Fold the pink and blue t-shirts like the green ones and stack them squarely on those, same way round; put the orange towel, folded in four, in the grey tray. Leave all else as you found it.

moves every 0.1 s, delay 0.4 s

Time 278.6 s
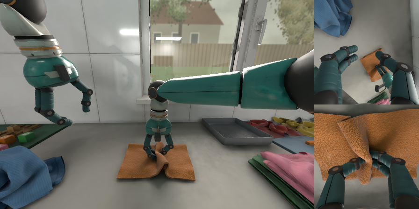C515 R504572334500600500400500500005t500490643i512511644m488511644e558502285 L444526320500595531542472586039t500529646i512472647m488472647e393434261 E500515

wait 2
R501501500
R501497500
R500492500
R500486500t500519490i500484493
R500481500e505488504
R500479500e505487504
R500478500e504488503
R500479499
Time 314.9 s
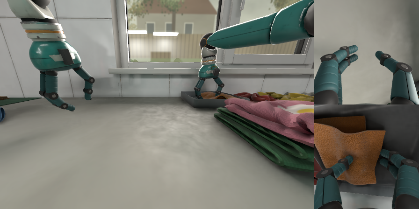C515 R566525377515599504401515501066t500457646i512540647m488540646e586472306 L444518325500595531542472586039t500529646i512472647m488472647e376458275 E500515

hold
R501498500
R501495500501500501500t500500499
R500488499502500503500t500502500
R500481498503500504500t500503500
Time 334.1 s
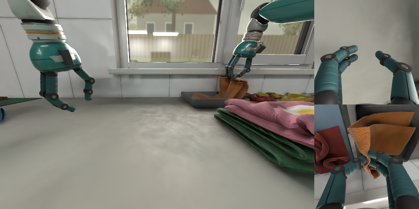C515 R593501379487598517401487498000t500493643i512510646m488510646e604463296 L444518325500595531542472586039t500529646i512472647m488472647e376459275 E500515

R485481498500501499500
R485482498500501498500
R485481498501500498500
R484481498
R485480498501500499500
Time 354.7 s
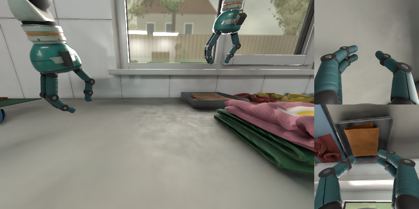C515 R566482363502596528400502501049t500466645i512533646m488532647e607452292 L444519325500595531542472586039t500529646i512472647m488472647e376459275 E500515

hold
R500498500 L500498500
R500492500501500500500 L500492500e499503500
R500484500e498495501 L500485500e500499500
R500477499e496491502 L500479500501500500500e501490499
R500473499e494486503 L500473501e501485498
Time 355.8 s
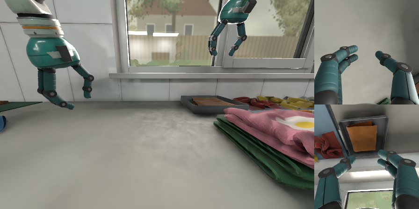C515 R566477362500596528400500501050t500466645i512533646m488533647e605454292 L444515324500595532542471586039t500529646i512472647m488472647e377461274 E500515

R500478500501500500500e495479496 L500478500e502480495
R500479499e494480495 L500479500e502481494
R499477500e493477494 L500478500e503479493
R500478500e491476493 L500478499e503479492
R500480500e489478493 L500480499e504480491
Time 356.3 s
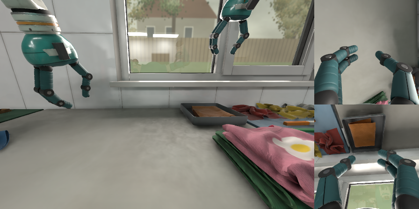C515 R566477360500596529400500501050t500466645i512533646m488533647e603456289 L444515323500594533542470586039t500529646i512472647m488472647e378464270 E500515

R500484501e487480492 L500483500e505482490
R500492502499500500500e485483491 L500490500499500500500e506485490
R500501502498500500500e486492495 L500499500498500500500e505494493
R500509502498500499500e491503500 L500506500e503503498
Le500506501
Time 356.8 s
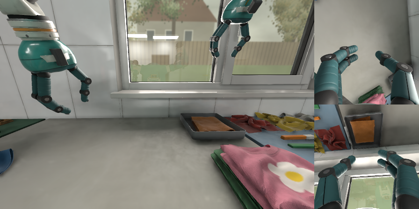C515 R566481358500595530400500501050t500466645i512533646m488533647e597460283 L444520321499595533542471586039t500529646i512472647m488472647e380469264 E500515

hold
hold
hold
B500501500
B500503500
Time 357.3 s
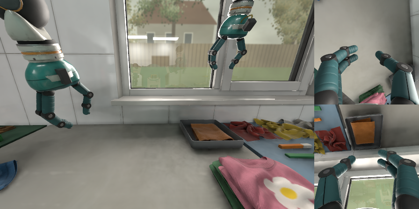C515 R566490358501596527400501501050t500466645i512533646m488533647e594466281 L444527320500595530542473586039t500529646i512472647m488472647e381476262 E500515

B499505500
B498508500
B498511500
B498514500
B497517500
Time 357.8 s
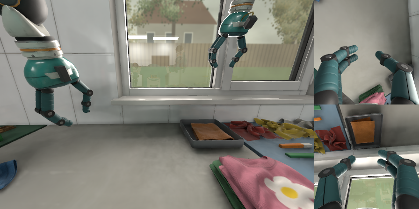C515 R566489358501596528400501501050t500466645i512533646m488533647e593466281 L444526320499595531542472586039t500529646i512472647m488472647e381476262 E500515

B496520499
B496522499
B496524500
B495527500
B494530499
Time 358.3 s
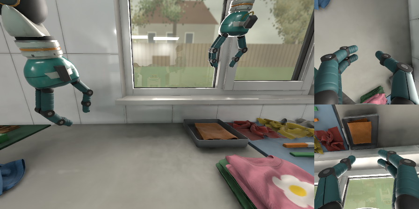C515 R566489358501596528400501501050t500466645i512533646m488533647e593466281 L444526320499595531542472586039t500529646i512472647m488472647e381475262 E500515

B494531499
B494532500
B494534500
B494536499
B494537499
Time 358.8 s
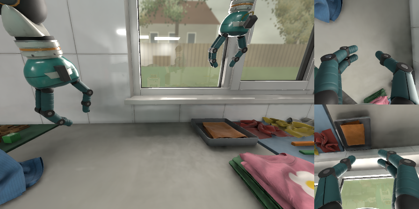C515 R566489358501596528400501501050t500466645i512533646m488533647e594466282 L444526320499595531542472586039t500529646i512472647m488472647e381476263 E500515

R499499500 B493538499
B493539500
B493540500
B493540499
B493540499
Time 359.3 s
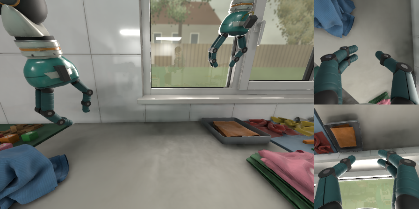C515 R566489358501596528400501501050t500466645i512533646m488533647e594466281 L444526320499595531542472586039t500529646i512472647m488472647e381475262 E500515

B492539499
B492539499
B493538499
B494538500
B494537500
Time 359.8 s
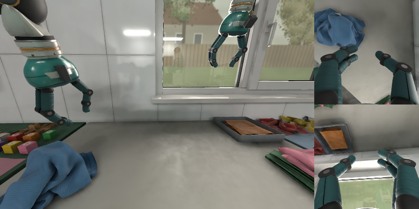C515 R566489358501596528400501501050t500466645i512533646m488533647e591466281 L444526320499595531542472586039t500529646i512472647m488472647e379475262 E500515

B494535499
B494533499
B494532500
B494530500
B495528499
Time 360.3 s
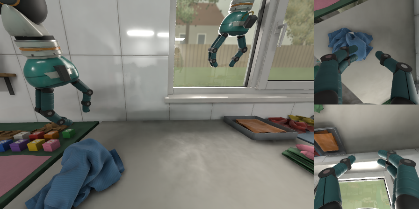C515 R566489358501596528400501501050t500466645i512533646m488533647e594466281 L444526320500595531542472586039t500529646i512472647m488472647e382475262 E500515

B495526499
B496523500
B496521500
B497518500
B497515500
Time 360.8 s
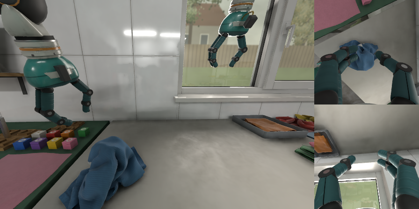C515 R566489358501596528400501501050t500466645i512533646m488533647e594466281 L444526320500595531542472586039t500529646i512472647m488472647e382475263 E500515

B498513500
B498510499
B499507499
hold
hold
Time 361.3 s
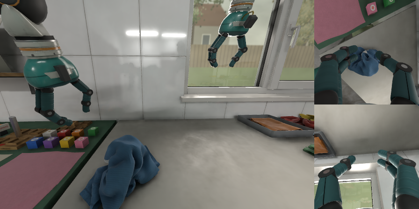C515 R566489358501596528400501501050t500466645i512533646m488533647e593466281 L444526320500595531542472586039t500529646i512472647m488472647e381475262 E500515

hold
hold
hold
hold
R498502498 L501501499500501500500
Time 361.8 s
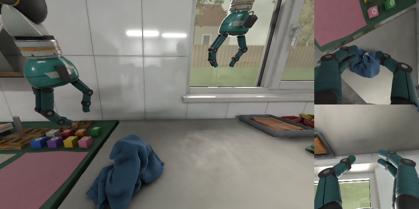C515 R566489358501596528400501501050t500466645i512533646m488533647e593466281 L444526320499595531542472586039t500529646i512472647m488472647e381475262 E500515

R495505495499499501500t500501500 L502501498499502500500
R489510490i500499500m500499500 L503502495498504500500
R484515486498498502500t500501500i500500501m500499500 L504502493498505500500t500499500i500501500m500501500
R480519483497498503500t500504500i500497500m500497500 L504503491498506500500
R477520481497498503500t500502500i500498500m500498500e506512498 L505504491498508500500m500502500
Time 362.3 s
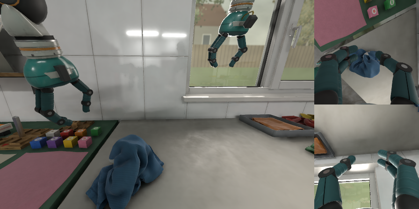C515 R566489358501596528400501501050t500466645i512533646m488533647e594467281 L445526320500595531543472586039t500529646i512472647m488472647e381476263 E500515

R476521480497497503500t500504499i500497499m500497499e505511498 L506504490497508500500m500501500
R477521480496497503500t500501500i500499500m500499500 L506504490497508500500t500499500i500501500m500502500
R477521480496497503500i500499500 L506504490497508501500m500501500
R476522479497497503500i500501500 L506505490497508501500
R476521480497497503500t500503500i500497500m500498500 L506504491497508500500
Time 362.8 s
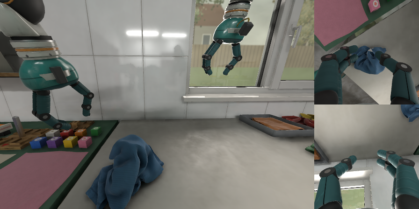C515 R554499348495597523400496496044t500469645i512531646m488530646e597474280 L447528315503596526554476581037t500528646i512473647m488474647e381476262 E500515

R476522480496498503500t500501500i500498500 L506505490497508500500t500499500m500501500
R477522481496498503500t500503500i500497500m500497500 L506506491497508500500i500501500
R477523481497497503500t500501500i500498500 L506506491497509500500
R478525482497497503500t500503500i500498500 L507507490497510500500t500499500i500501500
R478526483497497503500t500501500i500498500m500498500 L507509489498511499500m500501500
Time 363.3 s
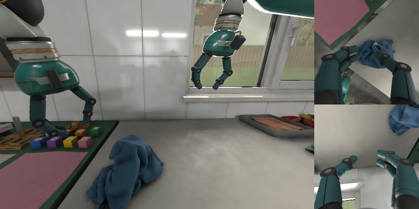C515 R541511337489598517401490492040t500471645i512529646m488529646e597483280 L451531310506598520566481573035t500527645i512474647m488475647e381477262 E500515

R479526484497497502500t500503500i500498500m500498500 L507510490499511499500t500499500i500501500
R479527484498497502500t500501500i500498500m500498500 L506511491499511499500
R479528485498497502500t500503500i500498500m500498500 L507512491498511499500t500499500i500501500
R480528486498497502500t500501500i500498500m500498500 L507511491498511499500m500501500
R481525487498497502500t500503500i500498500m500498500 L506509491498511500500t500499500i500501500e501497502
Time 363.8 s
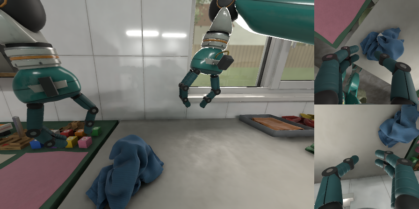C515 R528525327484598511402485487035t500474645i512526646m488526646e594492279 L454535304510598515578483560033t500526645i512475647m488476647e381479262 E500515

R484521488498497502500t500500501 L506509492499509500500i500501500e502486503
R489515491t500499500 L506506495499507499500e504466505
R494508495499499501500t500499500 L502503497e507452505
R497505498 Le504465502
hold
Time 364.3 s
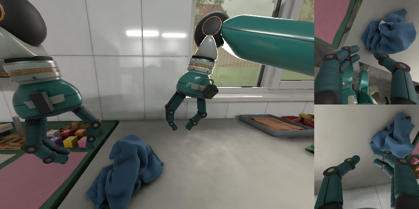C515 R519538320480598507403482483030t500477645i512523646m488523646e591501278 L458540300513599510588484545031t500524645i512476647m488477647e382479263 E500515

hold
R500499500
hold
hold
hold
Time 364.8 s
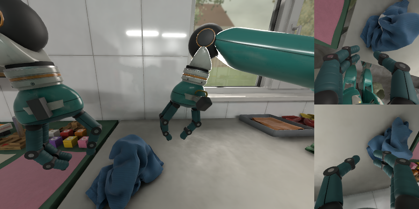C515 R516541319479598505404480482030t500476645i512523646m488523646e590503278 L459541299514599509590484541030t500524645i512477646m488477647e384465264 E500515

R501500500
hold
hold
hold
R499501500500502500500
R498503500500504501500
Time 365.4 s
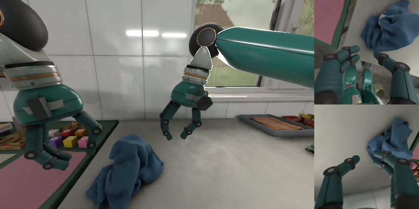C515 R516541318479598505404480482030t500476645i512523646m488523646e590503278 L459541299514599509590484541030t500524645i512477646m488477647e384465264 E500515

R496505500500506502500
R495507500500509503500
R493509500499512503500
R492511500499515504500
R491513500500516505500
R490513500500517505500
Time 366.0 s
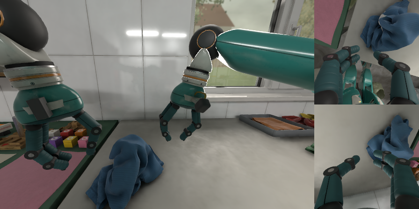C515 R515543319477597507403478491030t500476645i512523646m488523646e590505277 L459541299514599508590484541030t500524645i512477646m488477647e384465264 E500515

R490513500499517505500
R490513500499517505500t500501500
R491513500500517505500
R491513500500516505500
R491513500499516505500
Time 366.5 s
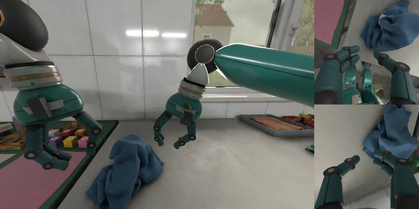C515 R510549319473595513406471517030t500476645i512523646m488523646e588512275 L459541299514599508590484541030t500524645i512477646m488477647e384465264 E500515

R490514500499517504500
R490513500500517504500t500499500
R492515500500516505500
R494518500500511503500
R496522501
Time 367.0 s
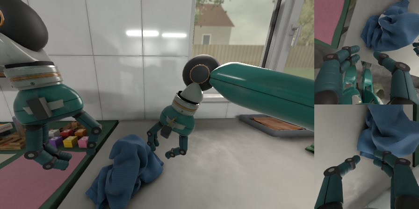C515 R505556319469593521419463545029t500477645i512523646m488523646e586520271 L459541299514599509590484541030t500524645i512477646m488477647e384465264 E500515

R497521501500501500500
R499518501
R499512501
R499507500
hold
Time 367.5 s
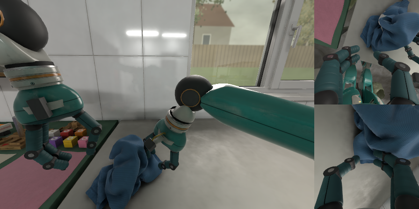C515 R501566319470591527431460560030t500476646i512523646m488523646e583527267 L459541299514599509590484541030t500524645i512477646m488477647e384465264 E500515

hold
R502501499499500500500
R503501497498500499500
R504501496497500497500
R505501496496500495500
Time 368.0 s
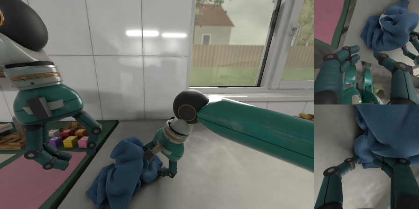C515 R501571320470591527431459560030t500476645i512523646m488523646e582528266 L459541299514599509590484541030t500524645i512477646m488477647e384465264 E500515

R506501495495500494500
R506501494494500493500
R505502495493500492500
R505502496493500491500
R504502496493500491500
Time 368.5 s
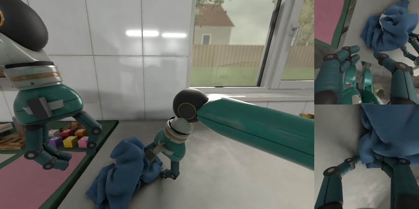C515 R503571318474594522429466562030t500476645i512523646m488523646e582527267 L459541299514599509590484541030t500524645i512477646m488477647e384465264 E500515

R503502497492500491500
R502502498492499491500
R501502499493500492500
R500502500495500494500
R500502500497500497500
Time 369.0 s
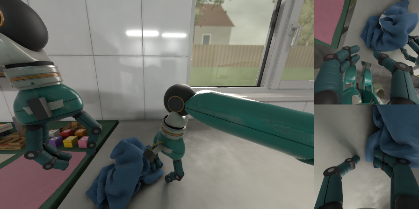C515 R507572315491599508425488566030t500476645i512523646m488523646e575523272 L459541299514599509590484541030t500524645i512477646m488477647e384465264 E500515

hold
Ri500499501
Rt500502500i500497500m500498500
Rt500504499i500498500
Rt500502500i500498500
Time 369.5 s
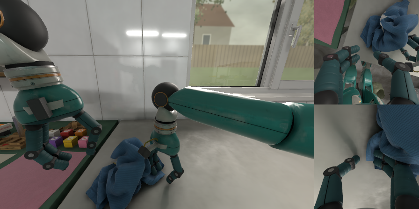C515 R507573314499600500425499566030t500476645i512523646m488523646e570520275 L459541299514599508590484541030t500524645i512477646m488477647e384465264 E500515

Rt500505499i500496500m500497500
Rt500502501i500498501
R502503499500500499500t500503500i500498500
Rt500508497i500493498m500493498
Rt500502499i500498500m500499500
Rt500499501i500498501m500499501
Rt500499501i500501501m500501501
R502502500t500507498i500496499m500496499
Rt500513495i500492497m500492497
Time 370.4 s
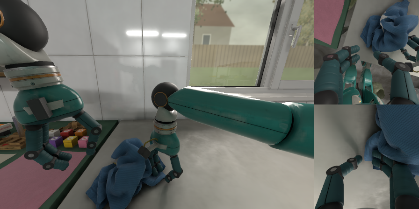C515 R507573314500600500425500566015t500485644i512517645m488516645e570520275 L459541299514599508590484541030t500524645i512477646m488477647e384465265 E500515

Rt500509497i500493498m500493498
Rt500506498i500495499m500495499
Ri500497500m500497500
R501501499t500504498i500495499m500496499
Rt500512494i500489496m500489496
R501501499t500516491i500486494m500486494
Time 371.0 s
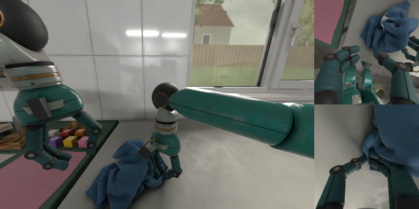C515 R508573314500600500425500566000t500494641i512511644m488510644e571520275 L459541299514599509590484541030t500524645i512477646m488477647e384465264 E500515

Rt500516491
Rt500515492i500486495m500491496
Rt500515492
hold
Rt500516491i500485494m500493497
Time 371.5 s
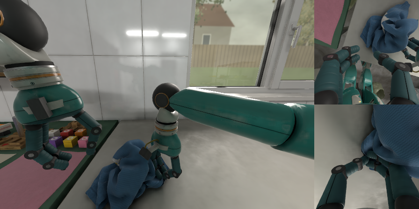C515 R508573314500600500425500566000t500497641i512509643m488501641e571521275 L459541299514599509590484541030t500524645i512477646m488477647e384465264 E500515

Rm500492497
Ri500484493
R501499500t500516490
R502497500m500492496
R503494500501500501500
R504489500501500502500
R506486500501500502500i500483493
R507485500502500502500t500516490
R506485499502500502500m500491496
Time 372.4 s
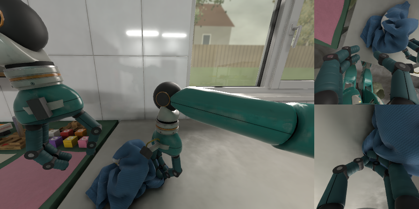C515 R509571314499600501425499566000t500498641i512509644m488501642e572520275 L459541299514599508590484541030t500524645i512477646m488477647e384465264 E500515

R506484500501500502500t500517490
R506484500501500502500
R507484500502500501500
R507484500502500502500t500517490i500482492e511492501
R506484500m500490495
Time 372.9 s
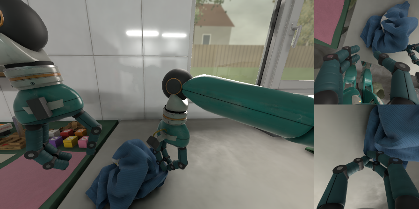C515 R512563314495600504425494566000t500498642i512509645m488500642e578519275 L459541299514599509590484541030t500524645i512477646m488477647e384465264 E500515

R507485500501500502500
R506485500502500502500e512491501
R506485500t500518489e513487503
R505487500501500501500e510487503
R503492499500500501500e507493501
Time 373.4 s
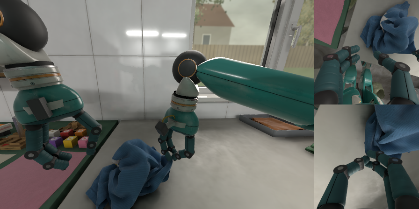C515 R516554313492599507425489566000t500498642i512509646m488500643e583515275 L459542299514599508590484541030t500524645i512477646m488477647e384465264 E500515

R502495500500500501500i500481491
R501498500
hold
hold
hold
